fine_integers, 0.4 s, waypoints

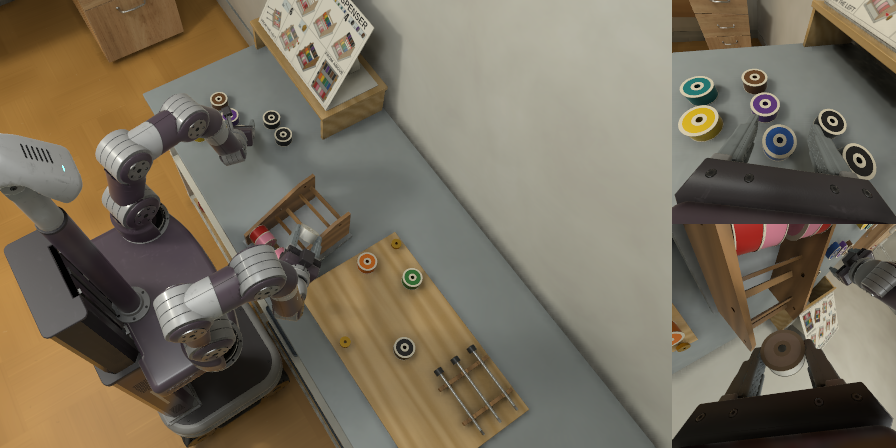R 394 -62 183, 66 69 -30, -52 71 48, 55. L 445 412 73, 41 70 -58, 86 -51 -1, 69. Base. Camera 86 -603 1548, 26 35 -90, 83 -55 2
39368,-6196,18270,-2818,19654,8990,5480,44491,41230,7272,-21239,-12111,-10900,6882,0,0,0

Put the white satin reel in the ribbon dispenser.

35399,-2703,16023,-12411,19605,6617,4577,44477,41226,7296,-21234,-12110,-10929,6882,9,3,0
